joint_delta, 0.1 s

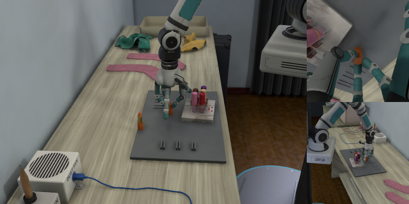R joints -37 39 110 0 31 37, 457 299 840, 0 0 -100, 100 0 0, 16, tips 0 -16 146, 110 -35 131, 9 13 146, -9 13 146, -108 -35 133. Torso joints 704. Camera 0 1263 1435, 42 -77 -48, -89 -46 -3

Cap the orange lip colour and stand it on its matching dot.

R499498500500503506484t500523484i494502505m487482486r512483487l506502505
